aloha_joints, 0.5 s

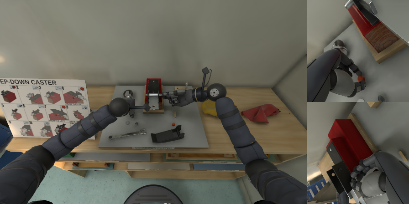R joints 24 26 -20 102 73 -70 103, 542 -56 167, 1 100 0, 50 -1 -87, 4, tips 15 37 124, 24 56 125, 6 57 126, -10 40 66, -22 39 60. L joints 35 31 -53 112 16 -85 56, 518 111 42, 1 0 -100, -100 1 -1, 4, tips 15 -32 125, 16 -58 126, 6 -43 74, -10 -40 66, -21 -39 59. Torso joints 739. Base. Head 0 50. Camera 127 -1 606, 64 0 -77, 0 -100 0
[0.604, 0.538, -0.927, 1.955, 0.276, -1.481, 0.975, 0.04, 0.015, -0.032, 0.125, 0.016, -0.058, 0.126, 0.006, -0.043, 0.074, -0.010, -0.040, 0.066, -0.021, -0.039, 0.059, 0.425, 0.450, -0.344, 1.788, 1.271, -1.227, 1.796, 0.04, 0.015, 0.037, 0.124, 0.024, 0.056, 0.125, 0.006, 0.057, 0.126, -0.010, 0.040, 0.066, -0.022, 0.039, 0.060, 0.739, 0.000, 0.000, 0.000, -0.001, 0.872]

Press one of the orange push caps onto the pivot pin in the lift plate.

[0.618, 0.540, -0.908, 1.971, 0.309, -1.507, 0.967, 0.00, 0.016, -0.044, 0.121, 0.018, -0.047, 0.122, 0.006, -0.044, 0.069, -0.010, -0.040, 0.060, -0.020, -0.040, 0.055, 0.426, 0.445, -0.349, 1.790, 1.267, -1.225, 1.800, 0.06, 0.015, 0.037, 0.124, 0.024, 0.056, 0.125, 0.006, 0.059, 0.128, -0.010, 0.040, 0.066, -0.021, 0.039, 0.060, 0.739, 0.000, 0.000, 0.000, -0.003, 0.872]
